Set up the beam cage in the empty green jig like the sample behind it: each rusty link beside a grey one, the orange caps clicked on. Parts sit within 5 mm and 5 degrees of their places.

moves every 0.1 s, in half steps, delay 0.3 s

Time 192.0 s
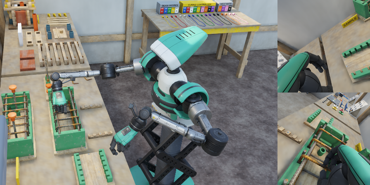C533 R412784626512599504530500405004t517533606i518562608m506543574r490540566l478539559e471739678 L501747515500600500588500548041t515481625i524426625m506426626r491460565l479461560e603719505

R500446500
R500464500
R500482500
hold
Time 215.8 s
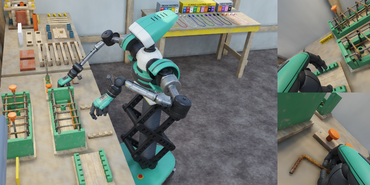C533 R386817724491599495412489453000t517535606i519555608m506544574r490540566l479539560e463733794 L470747577500600500588500548041t515481625i524426625m506426626r491460565l479461560e572719568

Rt501506496i502494495m500500497r500500497l501500497
Ri501494496m500500497r500500497l501500497
Rt500507497i501493496m500500497r500500497l501500497
Rm501500497r500500497
Rm500500497r500500497l500500498
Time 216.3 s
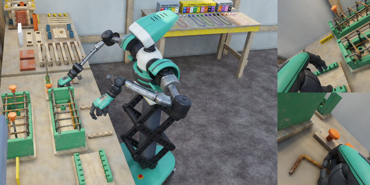C533 R386817724491599495412489453000t518536605i520553607m506544572r490540563l479539558e463733794 L470747577500600500588500548041t515481625i524426625m506426626r491460565l479461560e572719568

Rm500500497r500500497l500500498
hold
Rm500500497r500501498l500501498
hold
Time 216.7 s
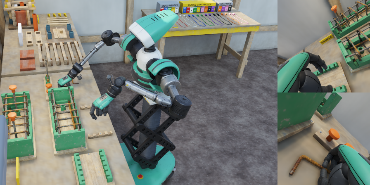C533 R386817724491599495412489453000t518536605i519553607m506544568r490540560l479539555e463733794 L470747577500600500588500548041t515481625i524426625m506426626r491460565l479461560e572719568

hold
Rm500500498r500501499l501499501
hold
hold
Rl501499501
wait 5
R500488500
R500474500500498500500
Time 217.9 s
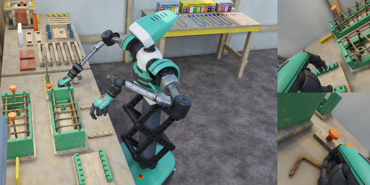C533 R386817724491599495412489453000t517536605i519553607m506544563r490541557l479538554e463733794 L470747577500600500588500548041t515481625i524426625m506426626r491460565l479461560e572719568

R500458500498492501500
R499448498496484501500
R501434491496474501500
R503422484496466501500
R504414475496464501500
